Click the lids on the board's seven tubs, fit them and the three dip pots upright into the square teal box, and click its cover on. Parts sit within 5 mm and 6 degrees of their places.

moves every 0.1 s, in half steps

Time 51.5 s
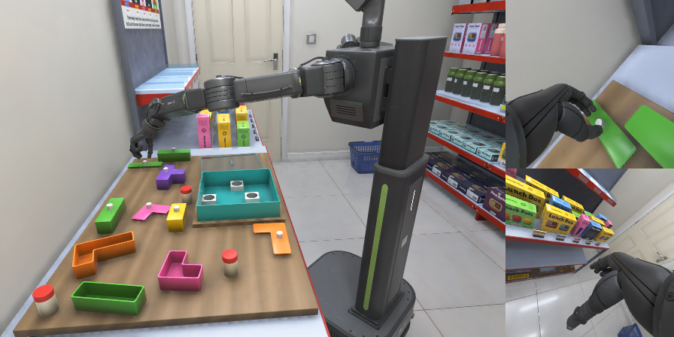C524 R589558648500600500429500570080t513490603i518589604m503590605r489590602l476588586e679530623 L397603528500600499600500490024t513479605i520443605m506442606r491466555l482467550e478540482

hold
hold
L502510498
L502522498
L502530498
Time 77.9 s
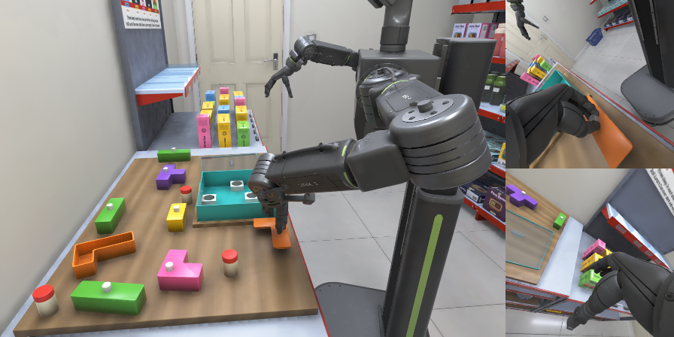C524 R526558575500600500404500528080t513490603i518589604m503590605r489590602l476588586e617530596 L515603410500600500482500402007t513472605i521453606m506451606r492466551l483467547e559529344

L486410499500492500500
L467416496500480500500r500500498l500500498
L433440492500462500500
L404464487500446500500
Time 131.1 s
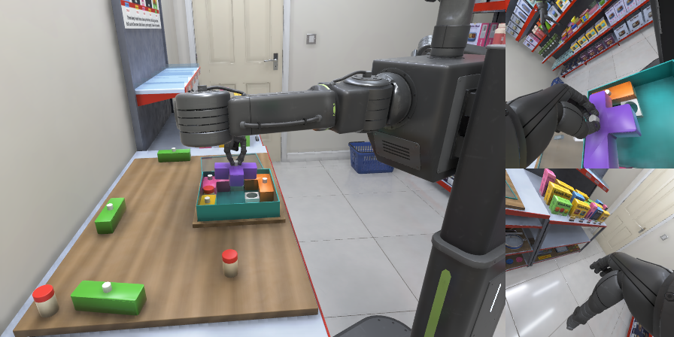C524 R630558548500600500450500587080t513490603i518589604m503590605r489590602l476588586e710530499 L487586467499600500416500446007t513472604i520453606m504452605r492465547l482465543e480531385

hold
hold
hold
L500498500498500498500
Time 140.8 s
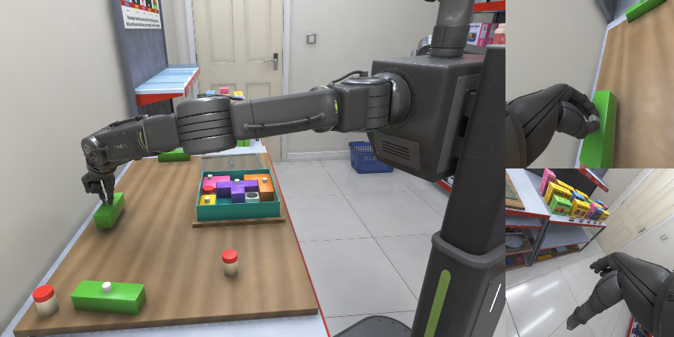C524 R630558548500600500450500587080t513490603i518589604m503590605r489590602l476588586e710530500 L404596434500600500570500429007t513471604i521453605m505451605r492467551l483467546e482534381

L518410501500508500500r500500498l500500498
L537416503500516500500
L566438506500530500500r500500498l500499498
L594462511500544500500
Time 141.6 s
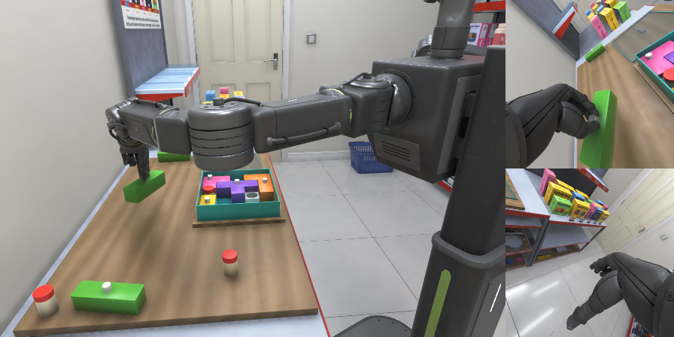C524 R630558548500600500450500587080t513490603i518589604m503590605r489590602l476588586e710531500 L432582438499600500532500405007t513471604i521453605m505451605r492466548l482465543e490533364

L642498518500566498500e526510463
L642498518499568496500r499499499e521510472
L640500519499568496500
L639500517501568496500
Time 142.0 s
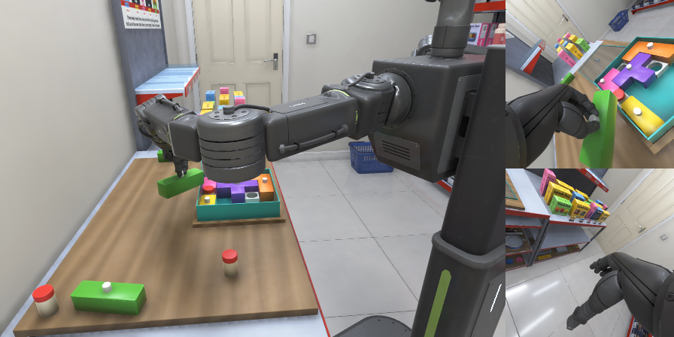C524 R630558548500600500450500587080t513490603i518589604m503590605r489590602l476588586e710530500 L455581441499600499494499400007t513471604i521453605m505451605r491465547l482465543e494534358

L639500517502566498500
L641500516502566498500
L642500518500566498500
L639500517499566496500
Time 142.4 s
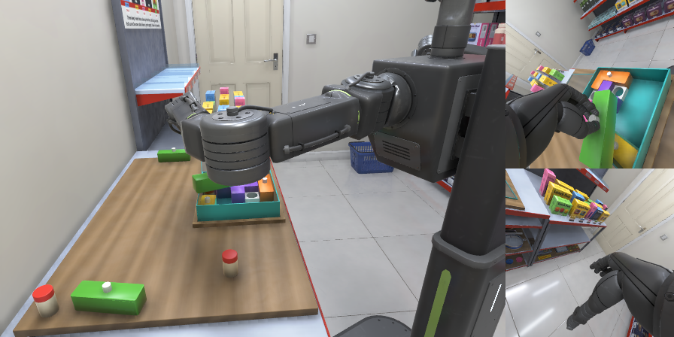C524 R630558548500600500450500587080t513490603i518589604m503590605r489590602l476588586e710530500 L475582444499600500462499408006t513471604i521453605m505451605r491465547l482465543e495534356

L631504516499562496500
L618508512499556496500
L591514509500544498500
L564518506500530498500
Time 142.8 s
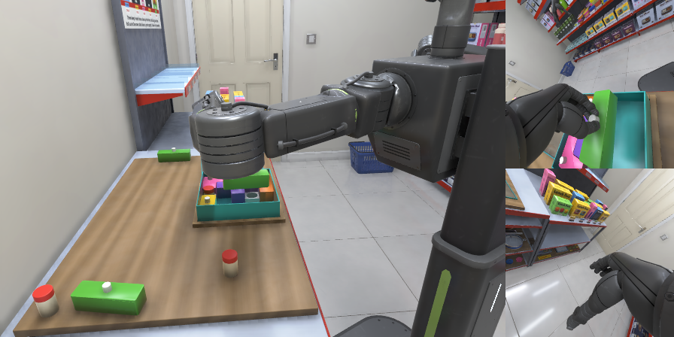C524 R630558548500600500450500587080t513490603i518589604m503590605r489590602l476588586e710530500 L496583447499600499432499427007t513471604i521453605m505451605r491465547l482465543e493533359

L537514503
L518508501502508498500
hold
hold
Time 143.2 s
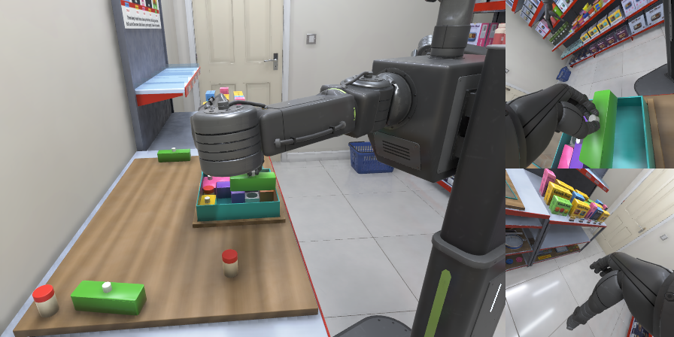C524 R630558548500600500450500587080t513490603i518589604m503590605r489590602l476588586e710530500 L499585447500600500428500430007t513471604i521453605m505451605r491465547l482465543e492533360

hold
hold
L499500496502498500500
L497502494506496499500
L497504493508496499500e512510488
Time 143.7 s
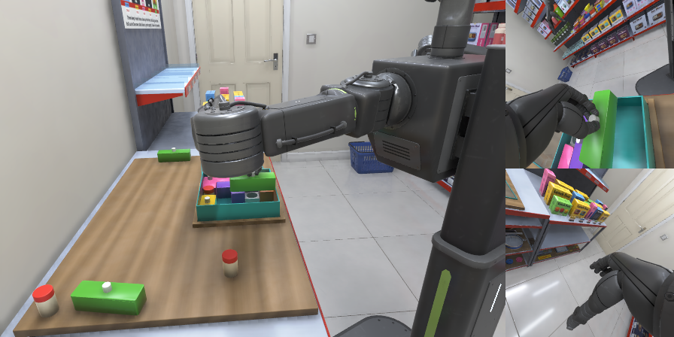C524 R630558548500600500450500587080t513490603i518589604m503590605r489590602l476588586e710530500 L499585447500600502429501429006t513471604i521453605m505451605r491465547l482465543e493533360

L497508494
L499512496
L500514498
L502514498
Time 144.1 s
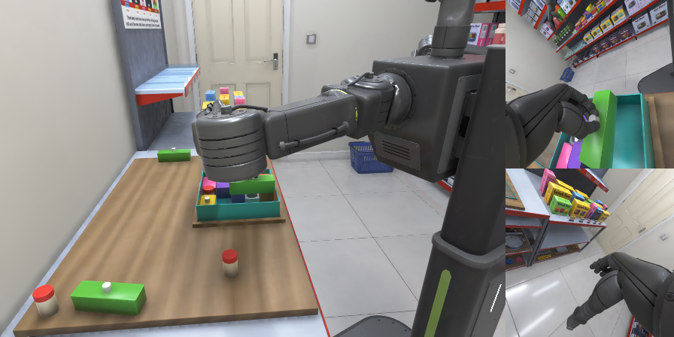C524 R630558548500600500450500587080t513490603i518589604m503590605r489590602l476588586e710530500 L499587446501600504430503429006t513471604i521453605m505451605r491465547l482465543e494534358

L504512497
L504512497
L505512495
L503512495
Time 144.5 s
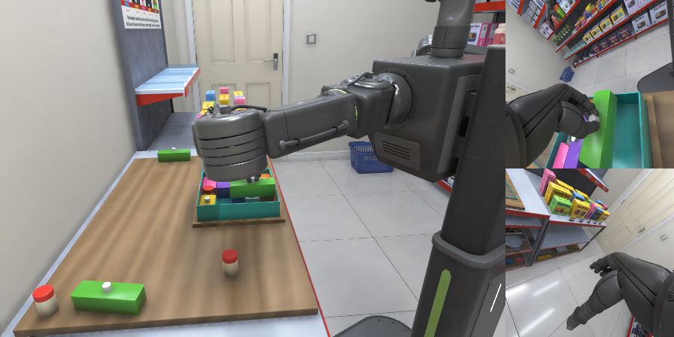C524 R630558548500600500450500587080t513490603i518589604m503590605r489590602l476588586e710530500 L499589446501600504430503429006t513471604i521453605m505451605r491465547l482465543e494534358

L503512495
L504514497
L502514498
L502514498
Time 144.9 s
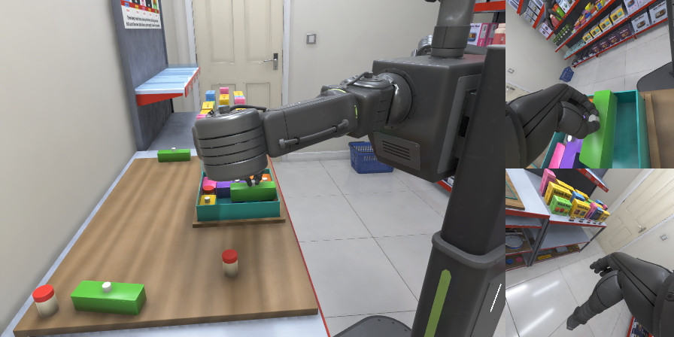C524 R630558548500600500450500587080t513490603i518589604m503590605r489590602l476588586e710530500 L499592446501600504430503429006t513471604i521453605m505451605r491465547l482465543e493534358

L502512500
L502512500
L500512500
L500512498
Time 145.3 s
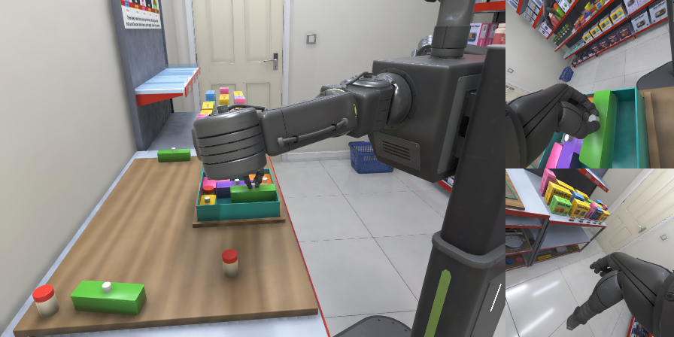C524 R630558548500600500450500587080t513490603i518589604m503590605r489590602l476588586e710530500 L499594446501600504430503429006t513471604i521453605m505451605r491465547l482465543e493534359

L502514498
L502514498
L502514500
L500512500
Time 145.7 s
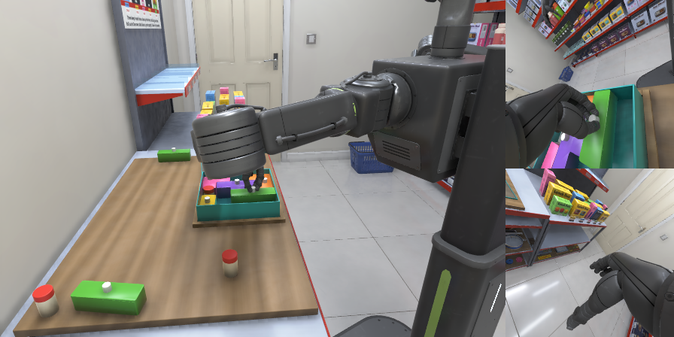C524 R630558548500600500450500587080t513490603i518589604m503590605r489590602l476588586e710530500 L499597446501600503430503429006t513471604i521453605m505451605r491465547l482465543e493534360

L500512500
L500512500
L502512500
L502514500
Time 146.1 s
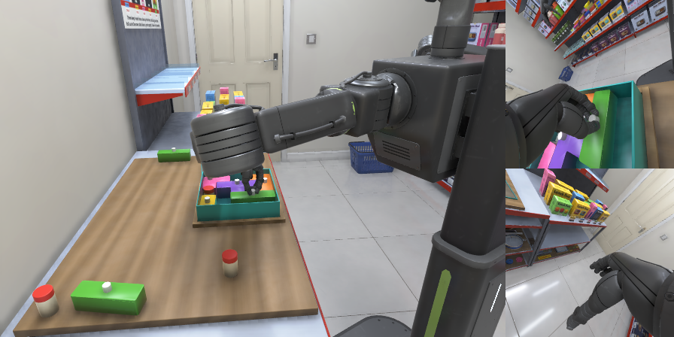C524 R630558548500600500450500587080t513490603i518589604m503590605r489590602l476588586e710530500 L499599446501600504430503429006t513471604i521453605m505451605r491465547l482465543e492534360

L502514500
L502510500
L500506500
hold
hold
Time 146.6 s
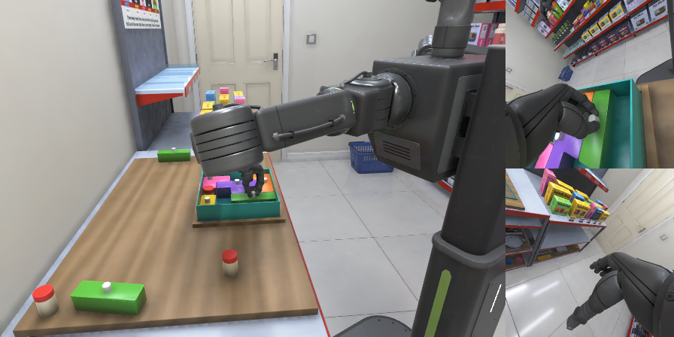C524 R630558548500600500450500587080t513490603i518589604m503590605r489590602l476588586e710530500 L499601446501600504430503429006t513471604i521453605m505451605r491465547l482465543e491534361

L500500498
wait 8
Lt501493498i499504499m500504498
Lt501500500i500501500m500501500
Lt500501500i500499500m500499500
Lt500502500i500498500m500498500
Lt500502500i500498500m500498500
Lt500503500i500497500m500497500
Lt500504500i500496500m500497500
Lt500505500i500497500
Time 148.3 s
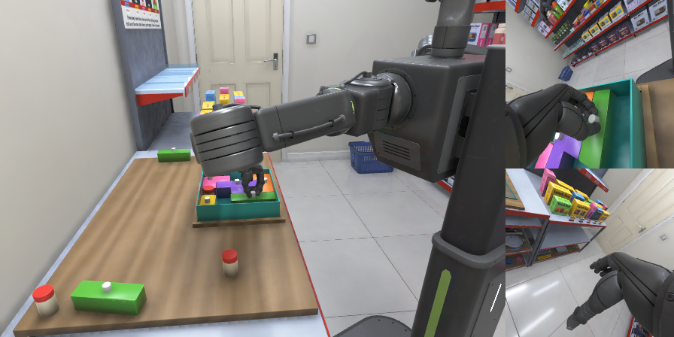C524 R630558548500600500450500587080t513490603i518589604m503590605r489590602l476588586e710530500 L499601446501600503430503429013t513474604i521449605m506447605r491465547l482465543e491534361

L502498498
Lt500504500
L502492498
L502482500t500499500i500498500m500499500r500500501l500500501
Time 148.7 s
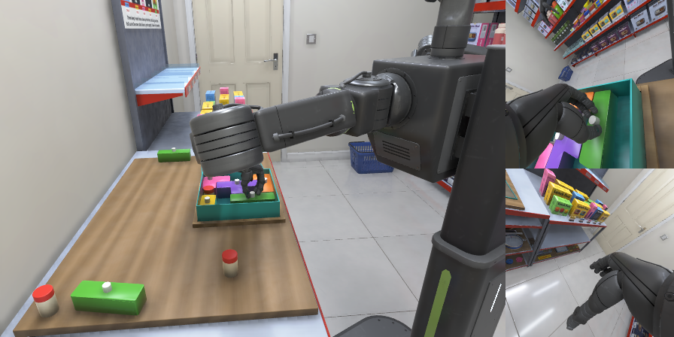C524 R630558548500600500450500587080t513490603i518589604m503590605r489590602l476588586e710530500 L499600446501600503430503429019t513479604i521448605m506446605r491465547l482465543e492534361

L499470496500498500500t500500501i499495500m500497500l501502502
L494464491500494500500r500501505l500502504
L483464475500482500500m500497500r500501504l500501503
L467466453500468500500l500500502
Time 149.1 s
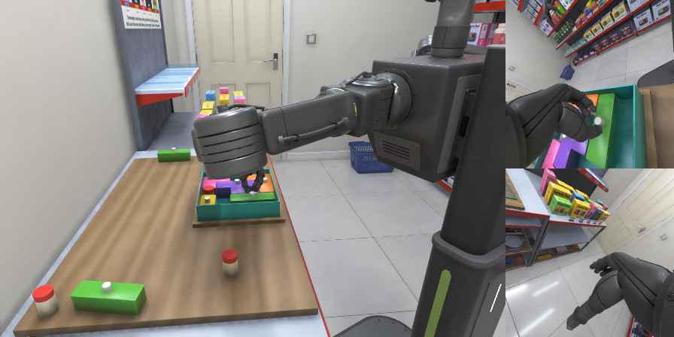C524 R630558548500600500450500587080t513490603i518589604m503590605r489590602l476588586e710530500 L498595445500600504433503426023t513479605i520443605m506443605r491466551l482467546e494534358

L448472428500450500500r500500502l501500501
L432482407498434498500l501500501e588502414
L421492395498424498500r500500502l500500501e598506416
L416498390498420498500l500500501
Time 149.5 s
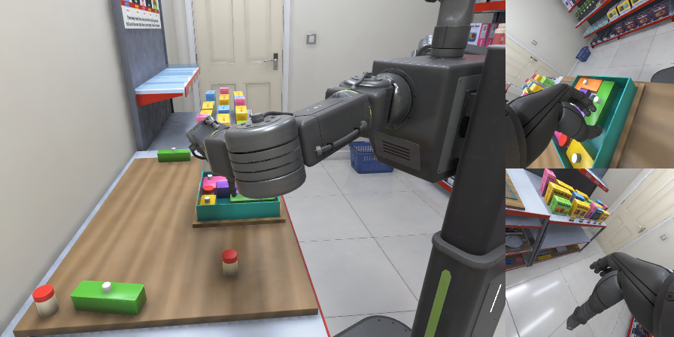C524 R630558548500600500450500587080t513490603i518589604m503590605r489590602l476588586e710531500 L488592431500600503461503408024t513479605i520443605m506442605r491466553l482467548e507534344

L412500386498418500500r500500502l500500501
L412500386498418500500l500500501
L411500384498416500500r500500502l500500501
L413500384498416500500r500500501l500500501e562488472
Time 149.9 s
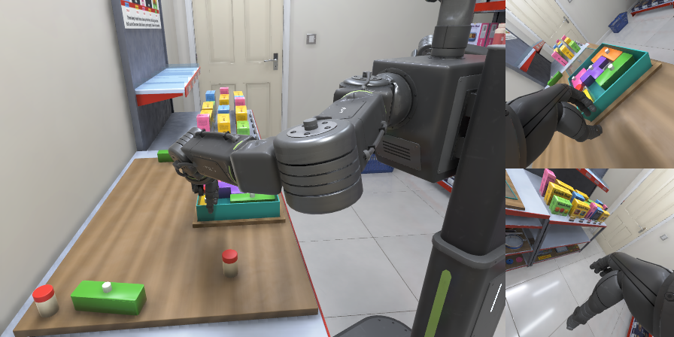C524 R630558548500600500450500587080t513490603i518589604m503590605r489590602l476588586e710530500 L473592412500600502508502400024t513479605i520443605m506442605r492466555l482467549e522533335

L411500384498416500500
L412500386498418500500l501500501
L412500386498418500500
L412500386498418500500
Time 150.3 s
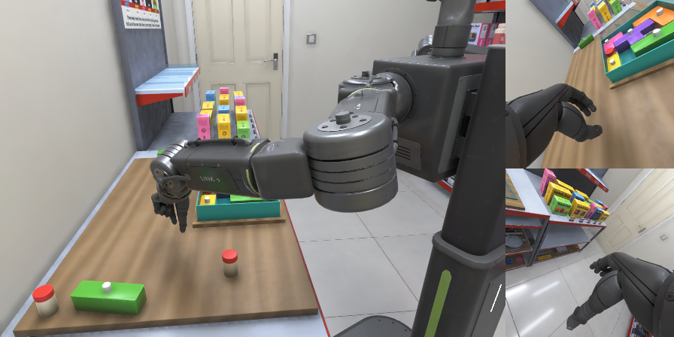C524 R630558548500600500450500587080t513490603i518589604m503590605r489590602l476588586e710530500 L458592393500600501554501416024t513479605i520443605m506442605r492466555l482467550e529530332

L412500386498416500500
L412498386498416500500e489466506
L412504390498418500500e478476510
L418512397498424500500e468484514
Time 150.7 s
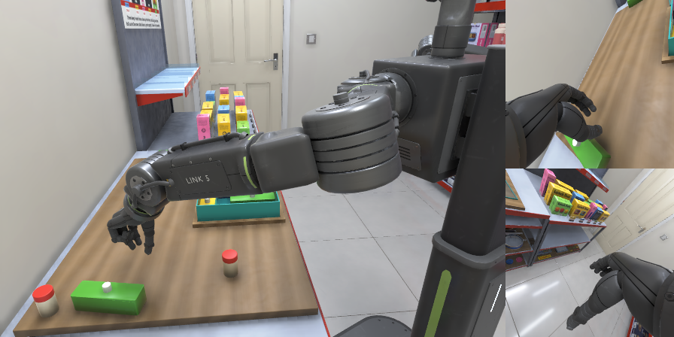C524 R630558548500600500450500587080t513490603i518589604m503590605r489590602l476588586e710530500 L444592374500600501587500451024t513479605i520443605m506442605r492466555l482467550e528525333

L431522415498436500500e463486517
L449528436498454500500
L468526461498470502500
hold
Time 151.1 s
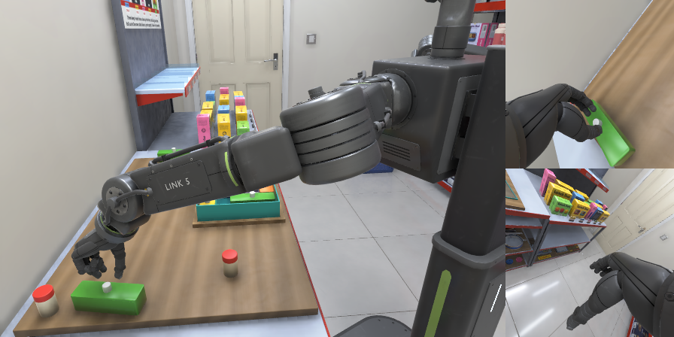C524 R630558548500600500450500587080t513490603i518589604m503590605r489590602l476588586e710531500 L434596362501600501598499479024t513479605i520443605m506442605r492466555l482467550e522524335

hold
hold
hold
hold
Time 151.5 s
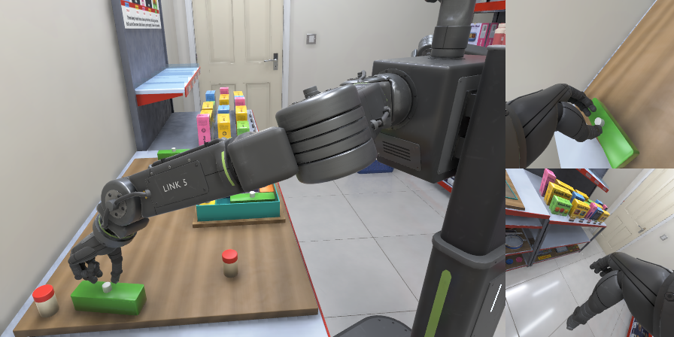C524 R630558548500600500450500587080t513490603i518589604m503590605r489590602l476588586e710531500 L433597361500600501598500482024t513479605i520443605m506442605r492466555l482467550e522524336

hold
hold
L500500500
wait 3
L503488506500504500500
L507478515500510500500
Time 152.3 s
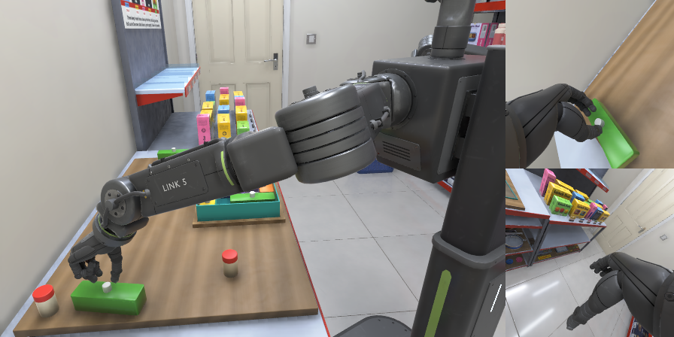C524 R630558548500600500450500587080t513490603i518589604m503590605r489590602l476588586e710531500 L433596361500600500598500481024t513479605i520443605m506442605r492466555l482467550e522524336

L517470536500522500500
L527468558500536500500
L540476582500552500500
L547486601500566500500
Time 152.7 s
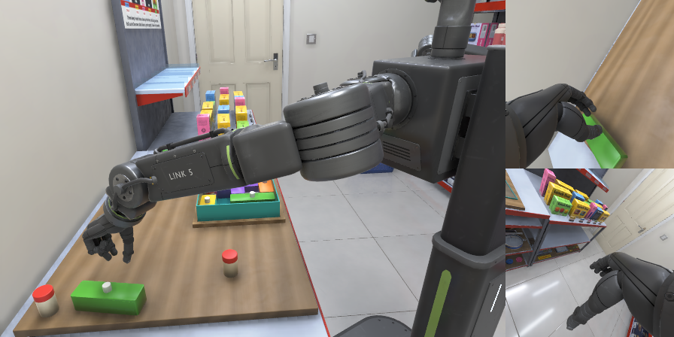C524 R630558548500600500450500587080t513490603i518589604m503590605r489590602l476588586e710531500 L438592372500600500592500460024t513479605i520443605m506442605r492466555l482467550e524523335

L554496612502574500500
L555498618502576498500
L555498620502578498500e477536508
L555498620502578500500e468536514
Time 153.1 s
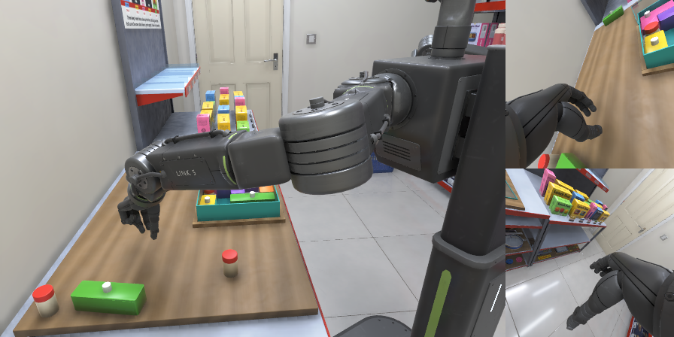C524 R630558548500600500450500587080t513490603i518589604m503590605r489590602l476588586e710530500 L447591391500600500566499425024t513479605i520443605m506442605r492466555l482467550e522527335

L555498620502578500500e461534520
L555498620502578500500
L557500620500578500500
L557500620500578500500
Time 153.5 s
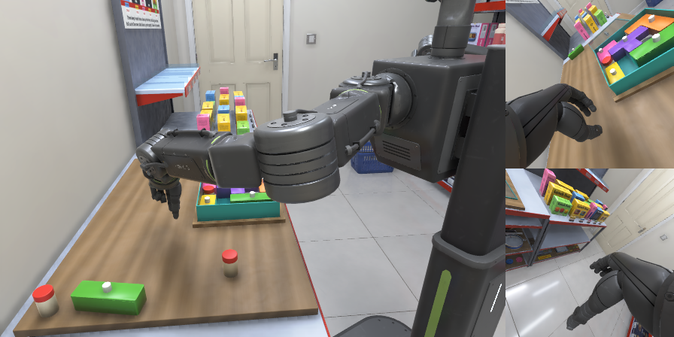C524 R630558548500600500450500587080t513490603i518589604m503590605r489590602l476588586e710530500 L456592411500600499526499404024t513479605i520443605m506442605r492466555l482467550e515532339

L557500620500578500500
L555498618502576498500
L551504610502570498500
L547512597502562500500
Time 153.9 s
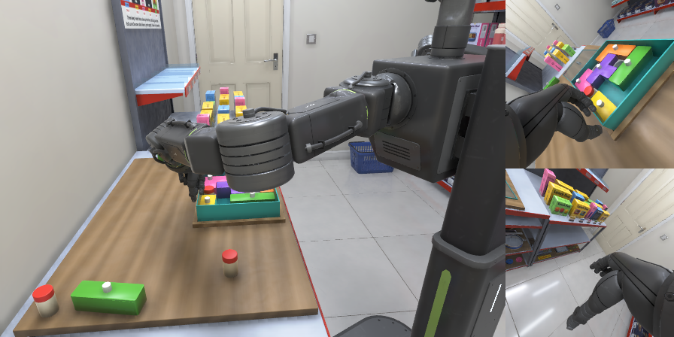C524 R630558548500600500450500587080t513490603i518589604m503590605r489590602l476588586e710530500 L464592431500600499484499401024t513479605i520443605m506442605r492466555l482467550e502533349

L536518573502548500500
L525520548502534500500
L515516526500518500500
hold
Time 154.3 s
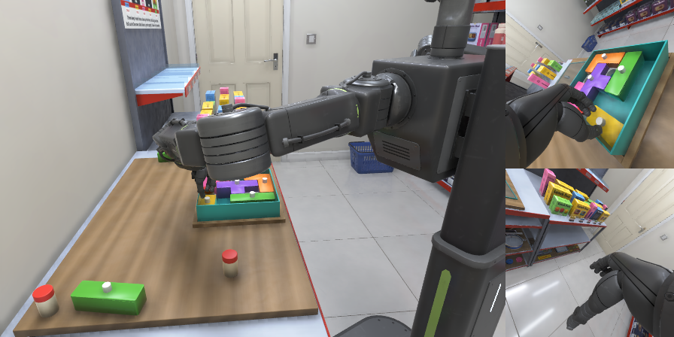C524 R630558548500600500450500587080t513490603i518589604m503590605r489590602l476588586e710530500 L468595439500600499465500406024t513479605i520443605m506442605r492466555l482467550e495533357

hold
hold
hold
L502508500
L502520500
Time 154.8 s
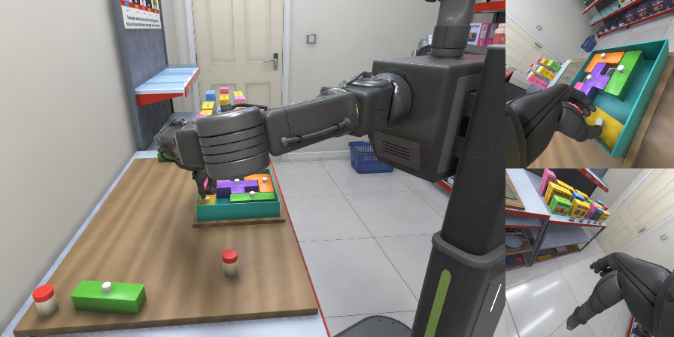C524 R630558548500600500450500587080t513490603i518589604m503590605r489590602l476588586e710530500 L468596439500600499465499406024t513479605i520443605m506442605r492466555l482467550e494533357

L504528499502500502500
L504528499
L502518500
L502510498
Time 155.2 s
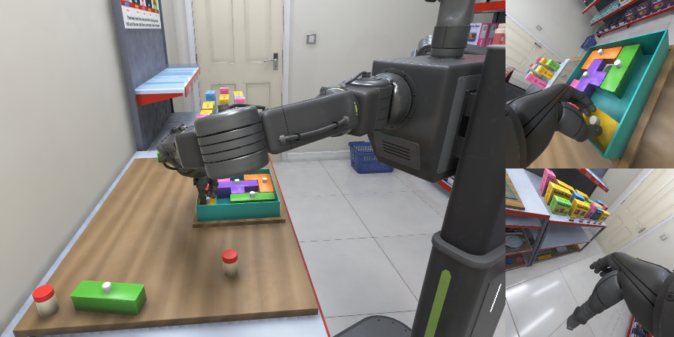C524 R630558548500600500450500587080t513490603i518589604m503590605r489590602l476588586e710530500 L469600440500600500465500406024t513479605i520443605m506442605r492466555l482467550e494533358

hold
Lt500496500i500502500m500503500
Lt500494500i500505500m500505500
Lm500505500
Lt500494500i500505500m500505500
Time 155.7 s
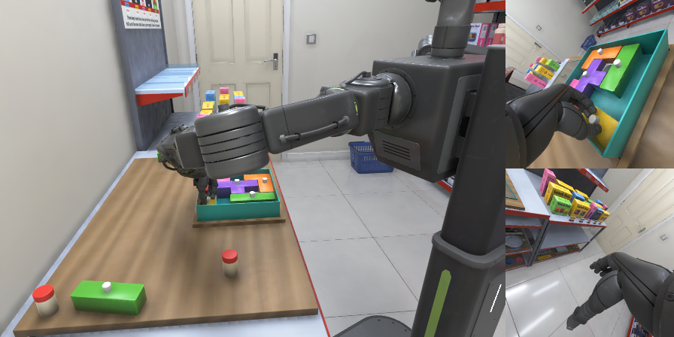C524 R630558548500600500450500587080t513490603i518589604m503590605r489590602l476588586e710530500 L469601439499600500465500406017t513476605i520446605m506446605r492466555l482467550e494533358

Lt500493499i500505500m500505500
Lt500493499i500505500m500505500
Lt500493499i500505500m500506500
Lt500498500i500505500m500501500
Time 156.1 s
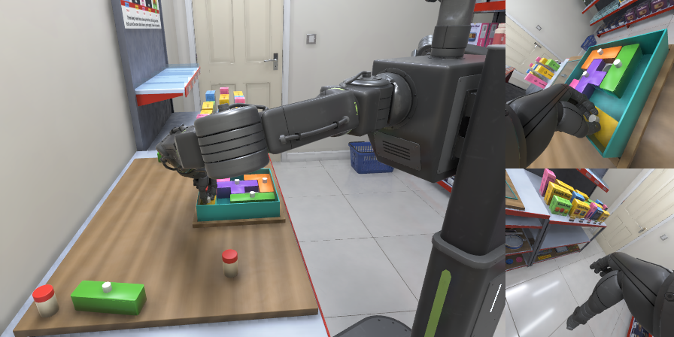C524 R630558548500600500450500587080t513490603i518589604m503590605r489590602l476588586e710530500 L469601439499600500465500406010t512473605i520451606m506450606r492466555l482467550e494533358

Lt500494498i499502499m500503498
Lt501488496i499504498m499505497r500500498l500500499
Lt502482493i498506497m499508496l500500498
Lt502481493r500500497
Ll501500498
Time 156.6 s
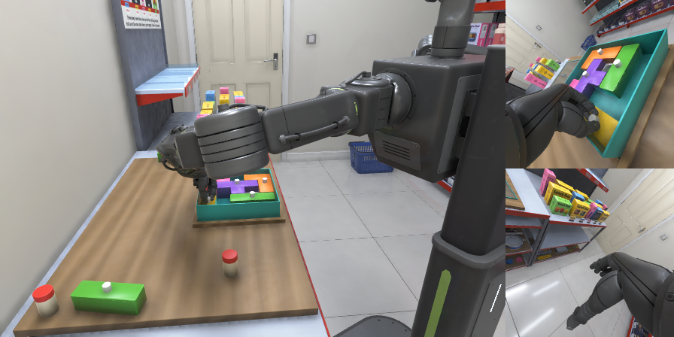C524 R630558548500600500450500587080t513490603i518589604m503590605r489590602l476588586e710530500 L469601439499600500465500406007t513471604i520452605m505451605r492466554l482467548e494533358

L500496502500496500500t502483494i498507497r500500498l501500498
L500492502500492500500r500500498
Lr500500498l500500498
L500494500
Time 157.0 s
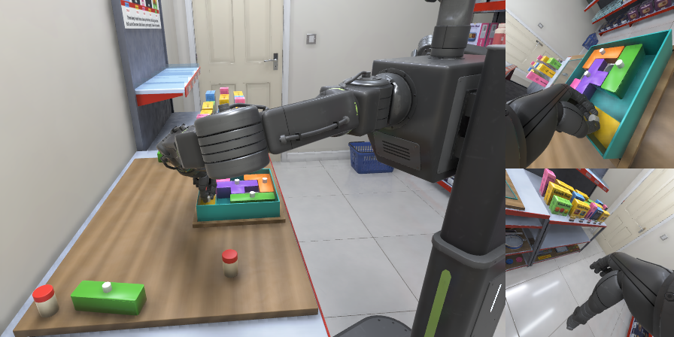C524 R630558548500600500450500587080t513490603i518589604m503590605r489590602l476588586e710530500 L469600440500600500468500405007t512471605i520452605m505451605r492466551l483467546e494533358

Li499508497r500500498l500500498
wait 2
Lt501483494m500508496r500499498l500499499
hold
L502500498504500499500
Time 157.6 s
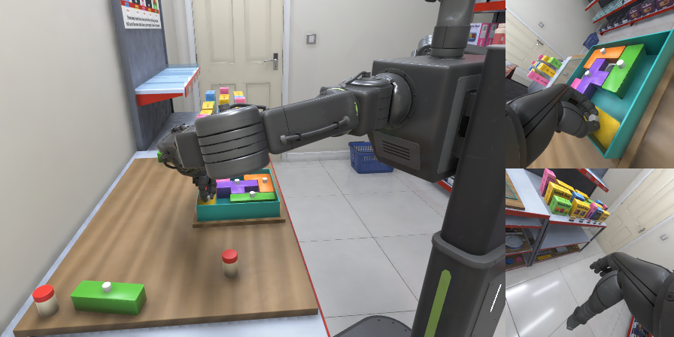C524 R630558548500600500450500587080t513490603i518589604m503590605r489590602l476588586e710530500 L468600440500600500468500405007t512471605i520452605m506451605r492466548l482466544e494533358

L499502496
L499504496504500499500
L500506498
L502504500502500500500
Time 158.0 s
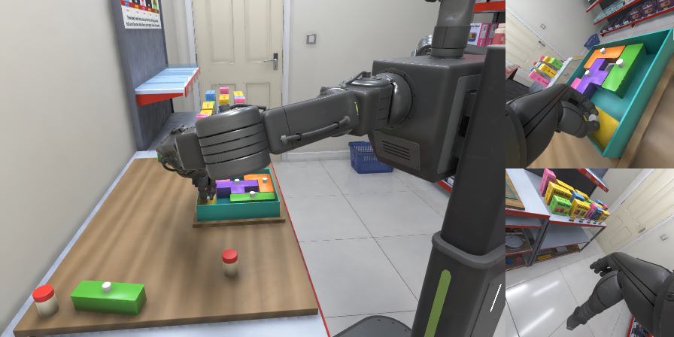C524 R630558548500600500450500587080t513490603i518589604m503590605r489590602l476588586e710530500 L468601439500600502468502405007t512471605i520452605m506451605r492466548l482466544e494533357

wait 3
Lt501491498i499504499m499504499
Lt500499500i500501500m500501500
Lt500501500i500499500m500499500
Lt500502500i500498500m500498500
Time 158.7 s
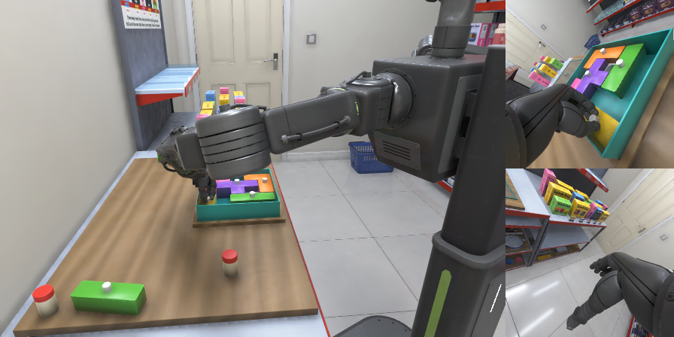C524 R630558548500600500450500587080t513490603i518589604m503590605r489590602l476588586e710530500 L468601440500600502468502405009t512472605i521451605m506450606r492466548l482466544e494533357

Lt500502500i500497500m500497500
Lt500503500i500497500m500497500
Lt500505500i500495500m500496500r500500502l500500501
Lt500505500r500501505
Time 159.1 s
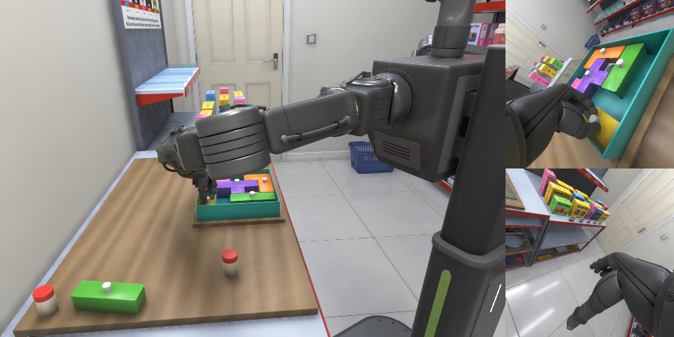C524 R630558548500600500450500587080t513490603i518589604m503590605r489590602l476588586e710530500 L468601440500600502468502405014t513474605i521448605m506447606r492466548l482466544e494534358

Lt500505500l500501504
Lt500505500i499499500
L501494496r500500502
L501480496r500500502
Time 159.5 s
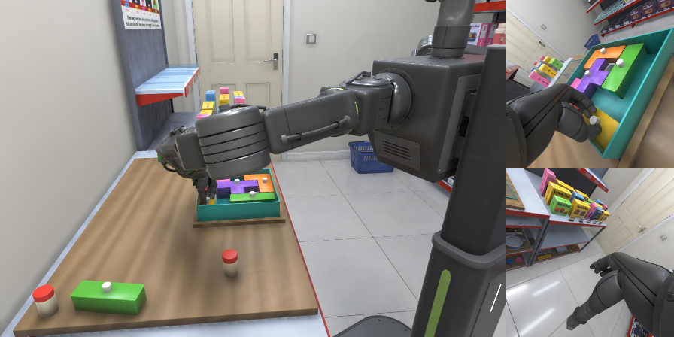C524 R630558548500600500450500587080t513490603i518589604m503590605r489590602l476588586e710530500 L468601440500600502468502405020t513478604i520445605m505445606r492467553l482467548e494533357

L499468494500498500500t500503500i500497500m500497500l500500501
L497464493500496500500t500501500l500500501
L492464477500486500500t500499500r500500501l500500501e522506476
L482464457500474500500t500499500l500500501
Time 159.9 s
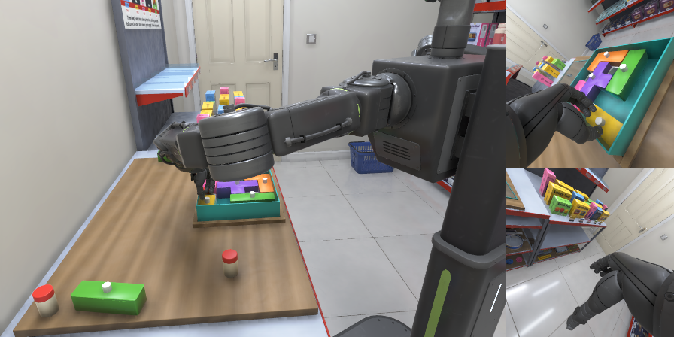C524 R630558548500600500450500587080t513490603i518589604m503590605r489590602l476588586e710530500 L468595438500600502471502404025t513480604i520442605m505443606r492467555l482467549e496533355

L471470430500460500500l501500502
L460482406500446500500
L451492391500436500500
L448498384498430500500
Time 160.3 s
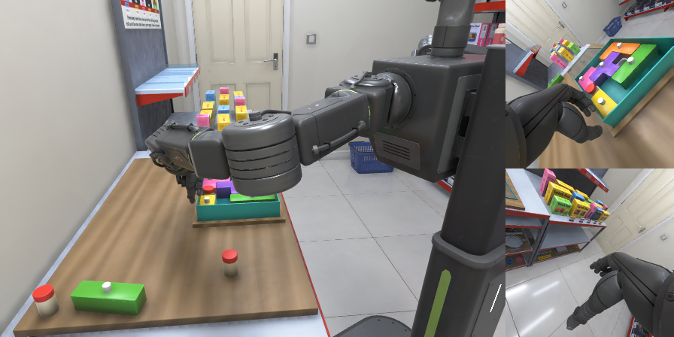C524 R630558548500600500450500587080t513490603i518589604m503590605r489590602l476588586e710530500 L461592424500600502499502400025t513479604i520442605m505442606r492467555l482467550e506534346

L447498382498430500500
L447498380498430500500e565488457
L447498380500430500500e557488465
L447498380500428500500e550484472
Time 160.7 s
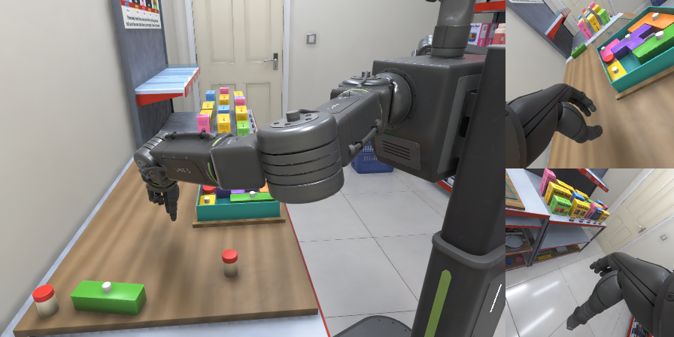C524 R630558548500600500450500587080t513490603i518589604m503590605r489590602l476588586e710530500 L452592404499600502539502408025t513479604i520442605m505442606r492467555l483467550e517532338

L447500380498428500500e543478478
L447500382498428498500
L447500380498428498500
L445498382498428500500
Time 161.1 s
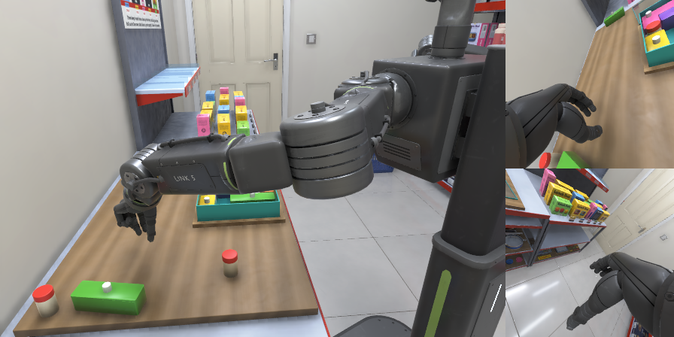C524 R630558548500600500450500587080t513490603i518589604m503590605r489590602l476588586e710530500 L443592384500600501573501432025t513479604i520442605m505442606r492467555l483467550e523528335

L448504386498432500500
L452516395498438500500
L461526414498450500500
L472528438498462500500
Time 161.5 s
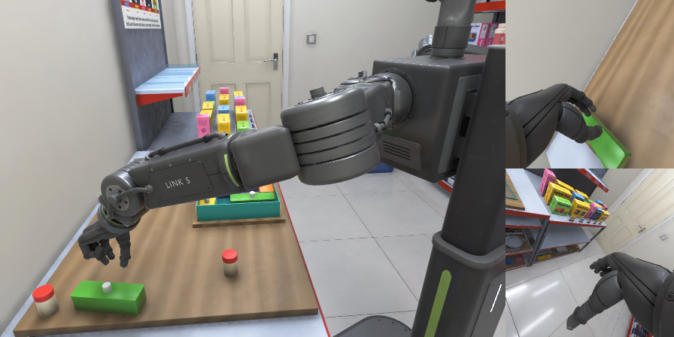C524 R630558548500600500450500587080t513490603i518589604m503590605r489590602l476588586e710530500 L435594366500600501593500463025t513479604i520442605m505442606r492467555l482467550e522524335

L483522463498476500500
L490514481
hold
hold
